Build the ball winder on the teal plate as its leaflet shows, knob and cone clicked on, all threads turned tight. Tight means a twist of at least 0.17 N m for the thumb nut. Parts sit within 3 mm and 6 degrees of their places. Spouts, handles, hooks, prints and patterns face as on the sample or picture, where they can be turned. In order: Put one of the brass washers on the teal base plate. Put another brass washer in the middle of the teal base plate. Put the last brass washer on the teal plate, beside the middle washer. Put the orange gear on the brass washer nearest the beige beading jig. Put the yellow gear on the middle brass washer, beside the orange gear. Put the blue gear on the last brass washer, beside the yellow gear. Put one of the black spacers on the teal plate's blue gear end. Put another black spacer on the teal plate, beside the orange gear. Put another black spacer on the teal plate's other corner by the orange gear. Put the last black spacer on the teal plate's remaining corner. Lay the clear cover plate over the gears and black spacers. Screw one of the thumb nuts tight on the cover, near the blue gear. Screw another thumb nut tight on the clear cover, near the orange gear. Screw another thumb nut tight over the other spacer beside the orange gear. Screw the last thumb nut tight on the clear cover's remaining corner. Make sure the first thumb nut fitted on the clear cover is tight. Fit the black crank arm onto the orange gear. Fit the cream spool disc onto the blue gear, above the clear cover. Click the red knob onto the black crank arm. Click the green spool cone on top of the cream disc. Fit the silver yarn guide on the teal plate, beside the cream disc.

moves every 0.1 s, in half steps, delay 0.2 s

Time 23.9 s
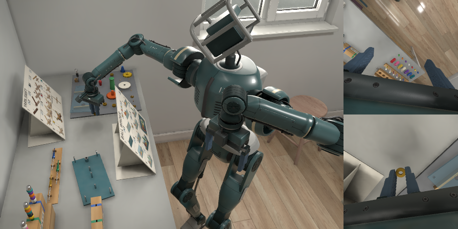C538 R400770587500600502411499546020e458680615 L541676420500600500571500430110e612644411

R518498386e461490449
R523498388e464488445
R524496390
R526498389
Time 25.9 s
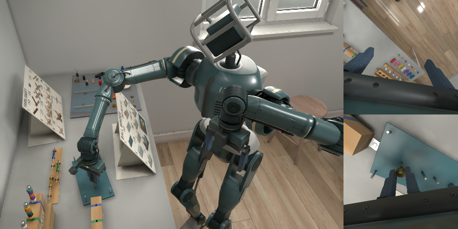C538 R419776478500600502411499546020e441686539 L541676419500600500571500430110e612644411

hold
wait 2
R498502501
R497506503
R497510503
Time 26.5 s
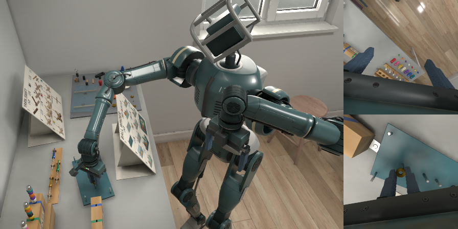C538 R419777478500600501411499546020e441687539 L541676420500600501571500430110e613644411

R495510504
R496510501
R498512501
R500512500
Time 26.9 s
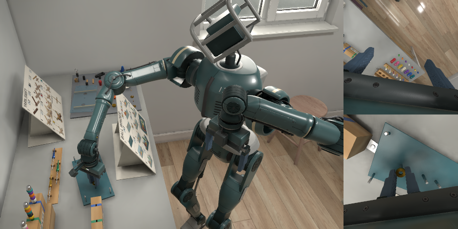C538 R418779479500600501411499546020e441688539 L541676420500600501571500430110e613644411

R500512500
R500510500
R500510500
R498510501
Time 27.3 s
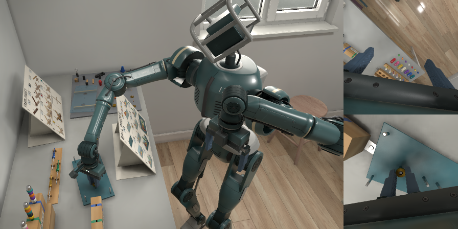C538 R418782479500600501411499546020e441689538 L541676420500600501571500430110e613644411

R500512500499500498500
R500512500
R500512500
R500510500
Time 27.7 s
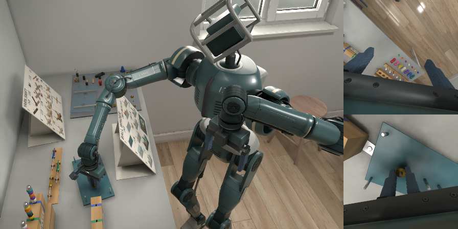C538 R418784479500600501411500546020e442691538 L541676420500600501571500430110e613644411

R500510500
R500510500
R500512500
R500510500
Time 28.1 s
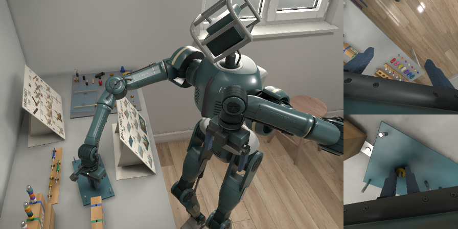C538 R417786479500600501411500546020e442692537 L541676420500600501571500430110e612644411

R500506500
hold
hold
R500502500500500500510
hold
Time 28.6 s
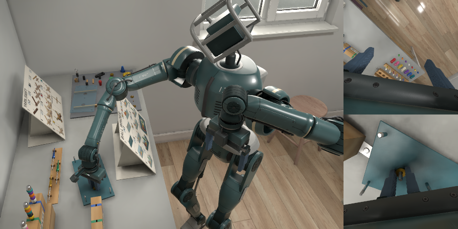C538 R418788479500600501411500546020e443693537 L541676420500600501571500430110e612644411

hold
hold
R502496499
R502470499
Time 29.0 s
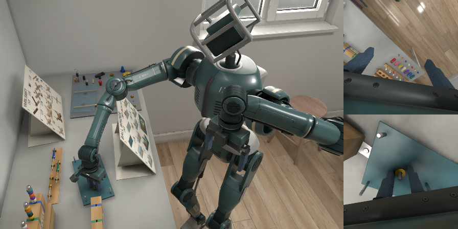C538 R417788479500600501411500546030e443693537 L541676420500600501571500430110e612644411

R498440505500500500511
R494420524e480438542
R489420549
R483436577500500500500
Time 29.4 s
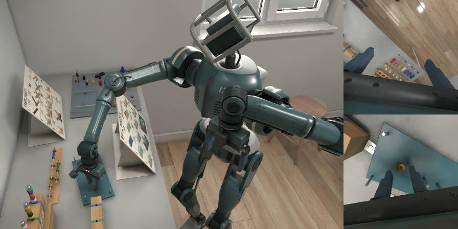C538 R417780479500600501411500545040e441690539 L541676419500600501571500430110e613644411

R478462599
R475482608
R475492608
R475498608
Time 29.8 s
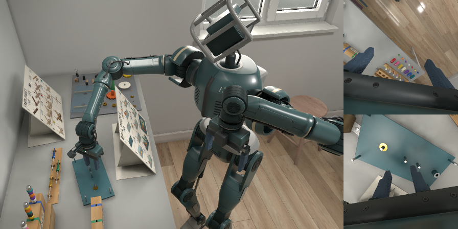C538 R414768496500600501411500546041e437679555 L541676420500600501571500430110e613643411

R475504608
R475504608
R475504608
R476504610
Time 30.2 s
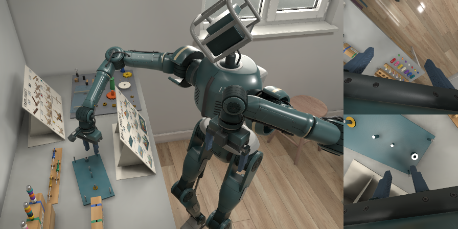C538 R409768519500600501411500546041e438677575 L541676420500600501571500430110e613643411

R476504610e526498574
R473504609e526498567
R473504609e530500561
R475504608
